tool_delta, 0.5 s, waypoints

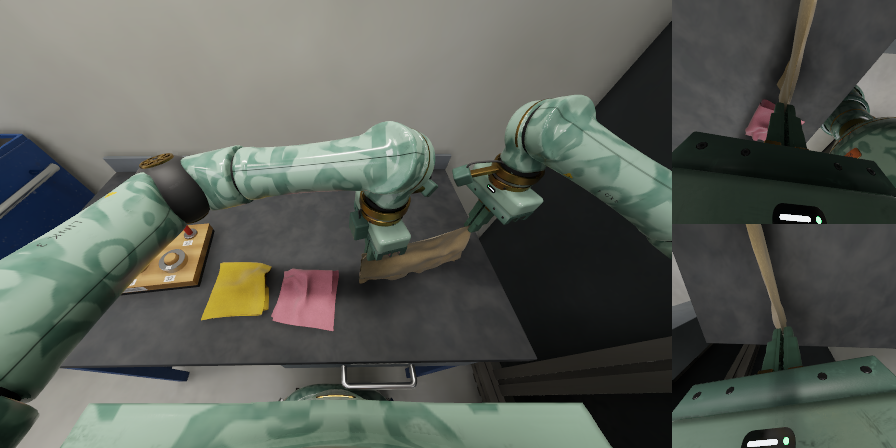R 288 370 289, 0 100 -1, -27 1 96, 2. L 68 371 222, 0 100 0, 26 0 -97, 3. Base. Head 0 52. Camera 1344, 0 79 62, 100 0 0

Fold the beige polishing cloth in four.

R502533492500500467499 L509535493500500467499 B500500500 E497499
